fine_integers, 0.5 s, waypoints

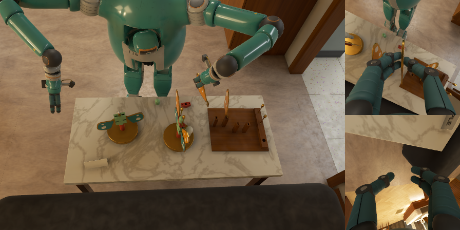R 429 -358 153, 41 -12 -91, 86 40 33, 35, tips 0 -26 145, 12 26 147, -12 25 147. L 333 271 299, -37 -22 -90, -51 86 0, 0, tips 0 8 145, 12 -7 146, -12 -7 147. Base. Camera 1024 142 1193, -50 2 -86, -7 100 6
42897,-35792,15340,15149,22555,1786,3461,0,-2602,14506,1151,2589,14668,-1151,2549,14685,33303,27106,29905,7127,-26059,1662,0,0,808,14497,1152,-735,14616,-1152,-704,14682,0,0,0

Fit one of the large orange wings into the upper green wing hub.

42913,-35805,15325,15151,22560,1794,3388,0,-2612,14503,1152,2599,14662,-1151,2582,14693,37822,11710,34875,13355,-23648,3241,0,0,-969,13505,1152,584,13983,-1151,830,13942,-16,8,-1
